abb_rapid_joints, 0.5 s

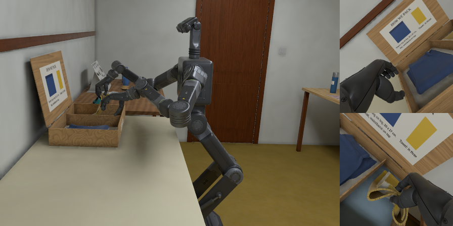R joints 50 36 -32 100 40 -89 27, 550 -233 989, -2 0 -100, 99 10 -2, 3, tips 17 33 126, 22 51 126, 8 52 126, -13 48 122, -27 49 109. L joints 34 63 -40 136 23 -64 56, 454 217 1011, 41 -7 -91, -89 16 -42, 50, tips 15 -14 125, 21 -79 125, 4 -79 125, -12 -80 121, -27 -82 109. Torso joints 326. Base. Camera 284 1979 1447, -8 -97 -24, -100 7 5
T_ROB_R: MoveAbsJ [49.8,35.9,-32.1,99.7,40.1,-89.5,26.6], vmax, fine, tool0;
T_ROB_R: g_MoveTo 3.4;
T_ROB_R: Set_thumb [17.1,32.9,126.0];
T_ROB_R: Set_index [21.6,51.0,125.9];
T_ROB_R: Set_middle [8.4,51.7,125.6];
T_ROB_R: Set_ring [-12.5,47.7,122.2];
T_ROB_R: Set_little [-27.5,49.1,109.0];
T_ROB_L: MoveAbsJ [34.1,62.6,-39.6,135.7,22.8,-64.1,55.8], vmax, fine, tool0;
T_ROB_L: g_MoveTo 49.8;
T_ROB_L: Set_thumb [14.7,-14.4,124.6];
T_ROB_L: Set_index [21.1,-79.2,125.1];
T_ROB_L: Set_middle [3.8,-79.3,124.8];
T_ROB_L: Set_ring [-12.3,-80.4,121.4];
T_ROB_L: Set_little [-27.0,-82.2,109.1];
Set_torso [326.2];
Set_base [0.0,0.0,0.0];

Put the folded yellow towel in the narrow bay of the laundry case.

T_ROB_R: MoveAbsJ [47.8,36.6,-32.4,101.2,40.9,-91.2,27.6], vmax, fine, tool0;
T_ROB_R: g_MoveTo 0.0;
T_ROB_R: Set_thumb [21.7,82.2,98.6];
T_ROB_R: Set_index [18.0,24.9,112.4];
T_ROB_R: Set_middle [4.7,37.7,118.2];
T_ROB_R: Set_ring [-12.5,47.6,121.6];
T_ROB_R: Set_little [-27.0,49.1,108.7];
T_ROB_L: g_MoveTo 49.7;
T_ROB_L: Set_thumb [14.7,-14.3,123.8];
T_ROB_L: Set_index [21.1,-79.4,125.1];
T_ROB_L: Set_middle [3.8,-79.5,124.9];
T_ROB_L: Set_ring [-12.3,-80.2,121.4];
Set_base [-0.1,0.0,0.0];
